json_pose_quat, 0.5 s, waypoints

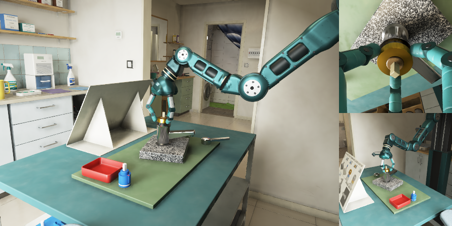R 628 7 146, 0 0 -100, -92 -39 0, 49, tips 0 -33 153, 28 16 153, -29 17 153. Camera 266 819 371, 38 -90 -22, -92 -39 4
{"arm": {"position": [0.628, 0.007, 0.146], "rotation": [0.001, -0.834, 0.552, 0.002], "gripper": 0.049, "thumb": [0.000, -0.033, 0.153], "index": [0.028, 0.016, 0.153], "middle": [-0.029, 0.017, 0.153]}}

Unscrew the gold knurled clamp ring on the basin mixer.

{"arm": {"position": [0.627, 0.007, 0.145], "rotation": [-0.002, -0.933, 0.361, -0.001], "gripper": 0.030, "thumb": [0.000, -0.019, 0.148], "index": [0.011, 0.006, 0.146], "middle": [-0.012, 0.007, 0.146]}}
